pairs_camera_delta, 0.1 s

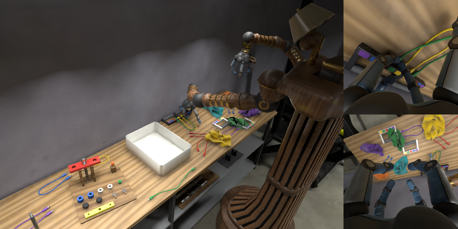R 537 -322 1817, -4 80 60, -96 -20 20, 60, tips 0 -40 179, 40 0 179, 0 39 179, -39 0 179. L 137 20 2091, -15 88 46, 69 42 -58, 163, tips 0 149 154, 11 -5 178, 0 -34 132, -8 -8 178. Base. Camera 1170, 5 -84 -54

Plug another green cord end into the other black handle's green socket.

R: position x=+0 y=+0 z=+0 grip=+1 thumb thumb_x=+0 thumb_y=+0 thumb_z=+0 index index_x=+0 index_y=+0 index_z=+0 middle middle_x=+0 middle_y=+0 middle_z=-1 ring ring_x=+0 ring_y=+0 ring_z=+0 | L: position x=+0 y=-3 z=-3 rotation rx=+0.6 ry=+0.3 rz=-0.5 grip=+1 thumb thumb_x=+0 thumb_y=+0 thumb_z=+0 index index_x=-6 index_y=-1 index_z=-3 middle middle_x=+0 middle_y=+0 middle_z=+0 ring ring_x=+3 ring_y=+0 ring_z=-1
